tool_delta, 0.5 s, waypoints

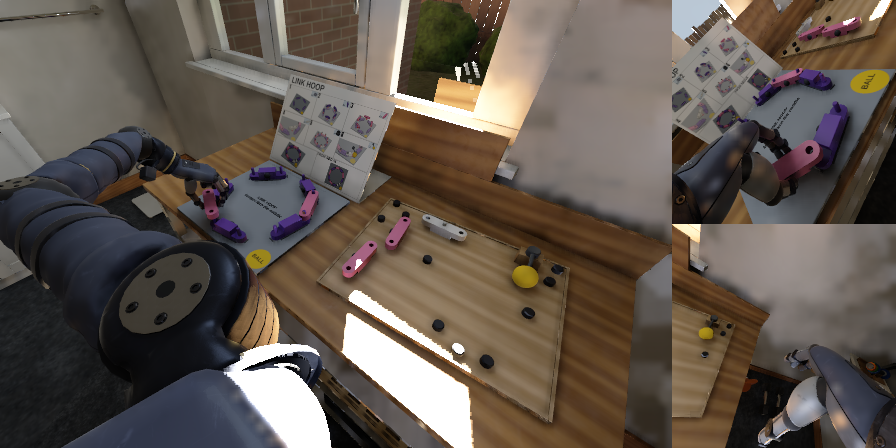R 427 223 90, 0 100 0, 83 0 56, 96, tips 15 -12 123, 21 106 124, 4 106 125, -13 107 122, -28 104 102. L -343 493 610, 1 100 0, -92 1 -39, 31, tips 14 -22 124, 24 -67 125, 7 -69 125, -10 -43 56, -22 -42 51. Head 56 43. Camera 1284, 0 69 73, 100 0 0

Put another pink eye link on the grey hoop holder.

R500500500 L500500517500500500485t502485497i499508498m500507497r500500500l501500500 E499500
